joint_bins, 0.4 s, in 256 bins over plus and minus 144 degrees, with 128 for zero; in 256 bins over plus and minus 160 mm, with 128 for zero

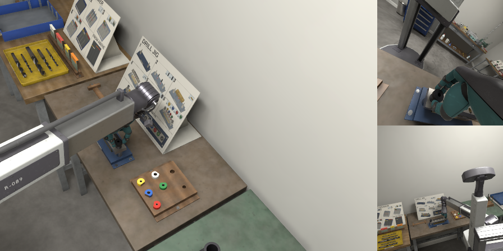R joints -26 81 237 22 -112 -143, 575 311 94, 0 0 -100, -99 15 0, 23, tips 15 29 122, 24 67 123, 6 66 123, -8 30 76, -17 32 67. Torso joints 704. Base. Camera 361 -523 1093, 36 59 -72, 89 -44 9

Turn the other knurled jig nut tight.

132 127 95 138 140 151 21 128 128 128 128 127 127 128 127 128 128 127 124 129 128 124 128 128 128 128
